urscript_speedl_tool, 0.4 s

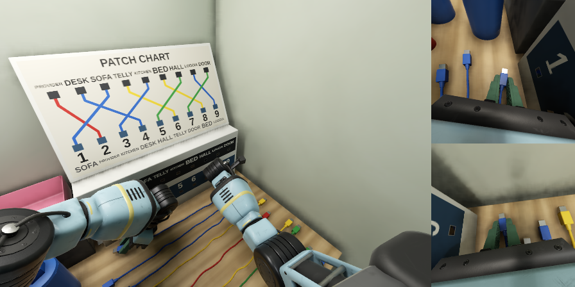R 102 579 560, 47 74 47, 70 1 -71, 15. L -283 579 290, -63 74 -23, -34 1 94, 15. Base. Head -22 34. Camera 603, 0 56 83, 100 0 0

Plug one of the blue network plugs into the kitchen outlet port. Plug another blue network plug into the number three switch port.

speedl(in_tool([0.091, 0.048, -0.127, 0.16, -0.01, -0.17]), a=5) # right
rq_move(255) # right
speedl(in_tool([0.081, -0.049, -0.132, -0.15, 0.00, 0.15]), a=5) # left
rq_move(254) # left
set_base([0.000, 0.000, 0.000])
set_head([0.00, 0.00])
